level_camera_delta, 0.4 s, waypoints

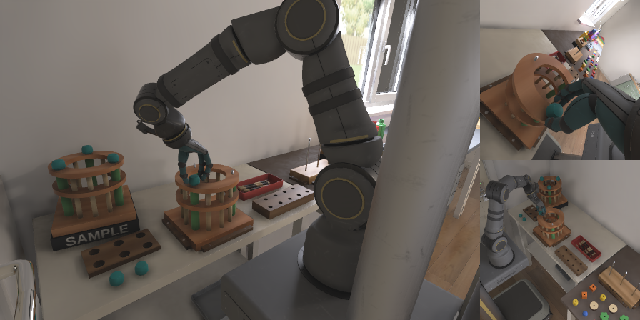R -107 270 605, -3 100 -3, 72 4 70, 32, tips 13 17 105, 20 61 106, 5 62 105. Base. Camera 442, 1 34 94, 100 -3 0

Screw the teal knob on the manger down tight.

R500499499496379500499t500500500i499500500m500499500 B500500500
